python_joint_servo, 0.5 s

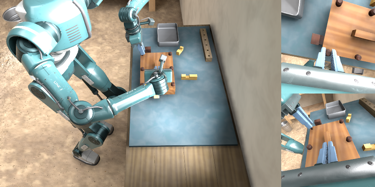R joints 63 28 -71 81 -56 66 -74, 453 25 891, -30 82 -48, 94 34 0, 3. L joints 81 39 -87 134 70 -98 113, 345 125 886, 24 8 -97, 34 -94 0, 15. Torso joints 338. Base. Camera 714 -782 1756, -25 58 -77, 94 34 -5
right.servo_j([1.106, 0.497, -1.247, 1.418, -0.981, 1.147, -1.293])
right.gripper.move(0.003)
left.servo_j([1.421, 0.678, -1.526, 2.338, 1.216, -1.718, 1.978])
left.gripper.move(0.015)
torso.move(0.338)
base.move(0.000, 0.000, 0.000)

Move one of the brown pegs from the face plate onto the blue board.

right.servo_j([1.094, 0.489, -1.266, 1.400, -1.002, 1.145, -1.302])
right.gripper.move(0.006)
left.servo_j([1.473, 0.885, -1.452, 2.241, 1.292, -1.671, 1.676])
left.gripper.move(0.007)
torso.move(0.344)
